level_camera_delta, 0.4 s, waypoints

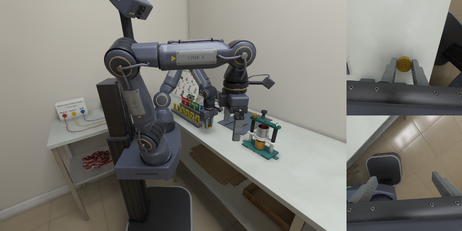R 171 274 461, 0 100 0, -7 0 -100, 110. L 195 530 919, 0 100 0, -86 0 -50, 29. Base. Camera 588, -3 43 90, 100 6 0

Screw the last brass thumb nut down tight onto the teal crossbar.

R500500500 L500473500500500500494 B500500500
